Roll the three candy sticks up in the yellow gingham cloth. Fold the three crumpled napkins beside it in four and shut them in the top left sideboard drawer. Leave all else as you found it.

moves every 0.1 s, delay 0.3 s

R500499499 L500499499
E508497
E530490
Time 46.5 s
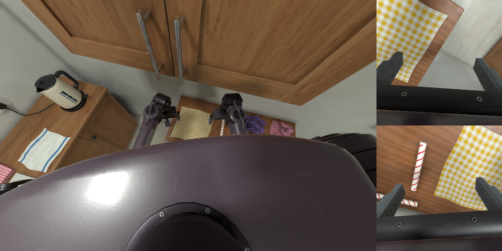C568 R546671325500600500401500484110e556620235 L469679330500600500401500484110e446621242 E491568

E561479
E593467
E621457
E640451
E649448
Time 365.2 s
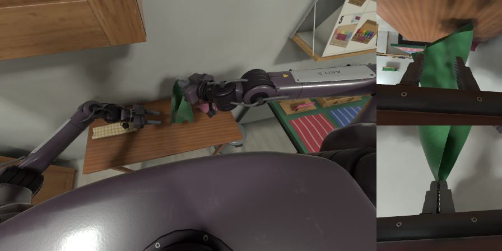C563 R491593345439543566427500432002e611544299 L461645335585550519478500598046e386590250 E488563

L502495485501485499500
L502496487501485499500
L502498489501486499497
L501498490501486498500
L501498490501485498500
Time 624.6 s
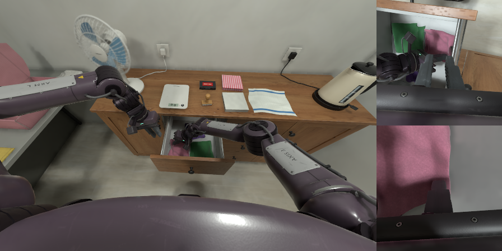C554 R474690348440580502420440504000e555587299 L464626326531595492405531502018e386544286 E503554

R496502499
R497502499
R498502499
R499502500
R499502499
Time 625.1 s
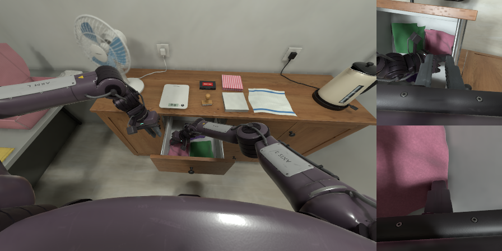C554 R471692348440580502420440504000e552588299 L464626326531595492405531502018e386544286 E503554

hold
hold
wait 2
R501501499
R502502499
R503501498
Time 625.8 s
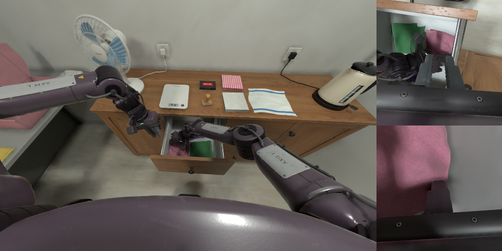C554 R471693348440580502420440504000e549589298 L464626326531595492405531502018e386544286 E503554

R504500498
R505500499
R506500499
R505500498
R504500498
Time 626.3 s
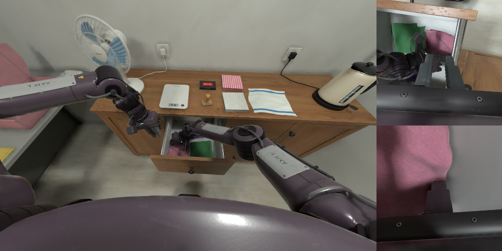C554 R471694348440580502420440504000e549590297 L464626326531595492405531502018e386544286 E503554

hold
R502499498
R502495498
R502490499
R503483499e512488507
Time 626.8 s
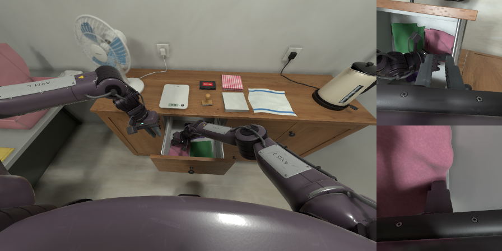C554 R473694348440580502420440503000e551590298 L464626326531595492405531502018e386544286 E503554

R504479498e515485508
R508477497500500499500e518484508
R512476496e521483507
R518473495500500498500
R524470494500500498500
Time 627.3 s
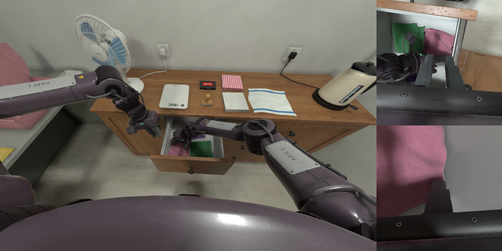C554 R474688348440580503420440504000e557585300 L464626326531595492405531502018e386544286 E503554

R529467493500500498500
R531468493500500498500
R519480495
R506494497499499500500
hold
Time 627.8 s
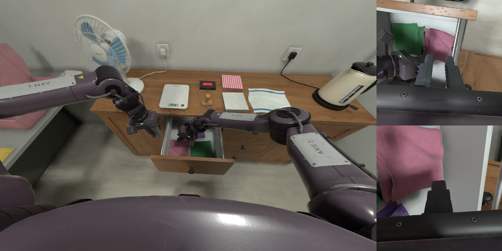C554 R485672345443582503418443504000e575573303 L464626325531595492405531502018e386544286 E503554

R500500500
R502496499
R509482498501500499500e509487500
R517468498502500498500e518476499
R519463497502500498500
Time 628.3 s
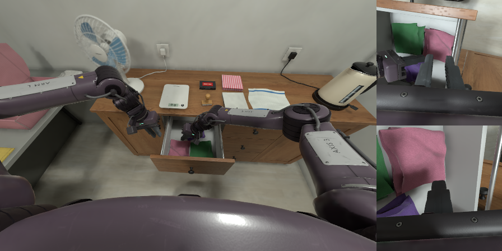C554 R490667344444583502417444504000e580570302 L464626326531595492405531502018e386544286 E503554

R518465495501500498500
R517469494501500497500
R516473493501500497500
R515476492501500498500
R515479490502500498500e514486493
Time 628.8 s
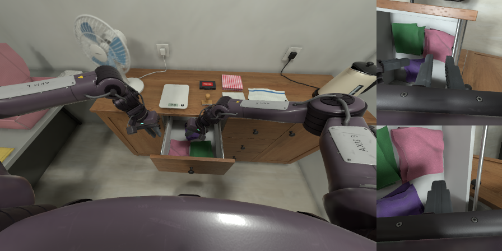C554 R497652343447584505416446502000e590559301 L464626326531595492405531502018e385544286 E503554

R515482485504500498500e517486491
R515485479506500498500e520489486
R514487471506500498500e521492483
R512488464506500498500
R509491461507500497500
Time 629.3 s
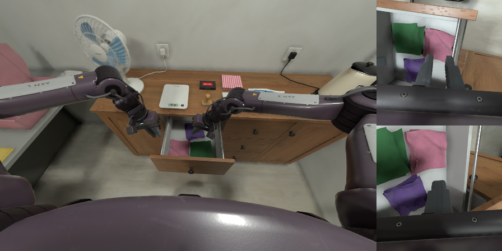C554 R506639337451587510413451500000e602550293 L464626326531595492405531502018e386544286 E503554

R506494462507500497500
R503499462506500498500
R501502462506501498500e506502494
R500504463507501498500e504504497
R499506465507500498500e501507499
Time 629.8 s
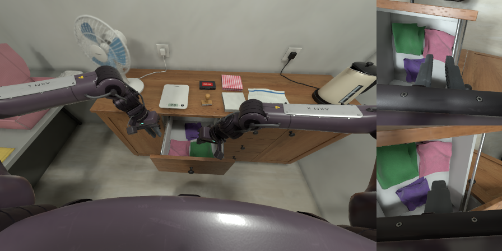C554 R511634320455587520411455494000e610549286 L464626326531595492405531502018e385544287 E503554

R499508471506500498500
R500510480506500498500
R500512490505500499500
R500515496504500500500
R500519499503500500500e503519494
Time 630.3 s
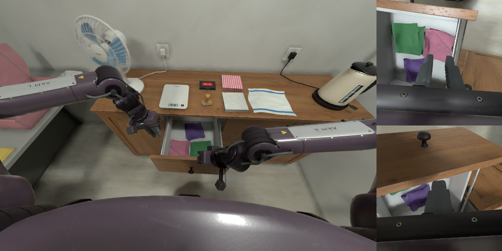C554 R511637301458585531409459490000e612552284 L464626326530595492405531502018e385544287 E503554

R500523499503500500500e504524491
R501526499503500500500
R501527500503500500500
R501517500502500500500
hold
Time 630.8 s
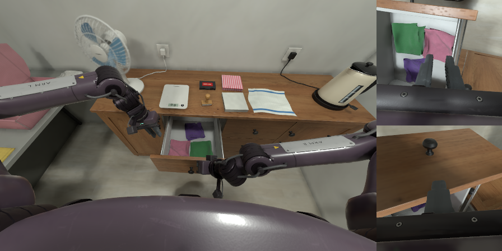C554 R511647299459583537409461487000e613562282 L464626326530595492405531502018e386544287 E503554

hold
hold
hold
hold
R499499499
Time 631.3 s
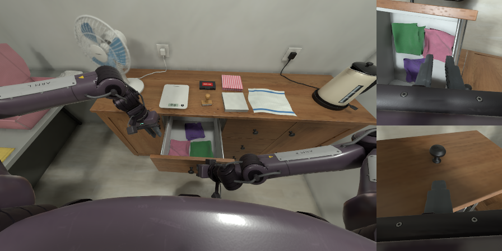C554 R511654299460582540409462486000e613567280 L464626326530595492405531502018e385544287 E503554

hold
R499500499
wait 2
R501501503501500500500
R501502507
R501502509501500500500
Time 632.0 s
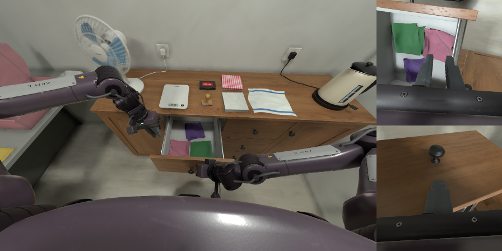C554 R511654299459582540409462486000e613567281 L464626326530595492405531502018e385544287 E503554

R501501510502500500500
R501501514502501499500
R501501516502502498500e494497509
R501501518503502498500
R501500519503501498500
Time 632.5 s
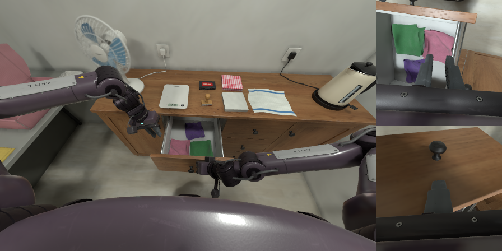C554 R511655304460582542408462485000e612567282 L464626326530595492405531502018e385544287 E503554

R501500522504501497500
R502500524505502497500
R502499526505503497500e492499509
R502499528505502497500e491497510
R502499531505502497500e491498509
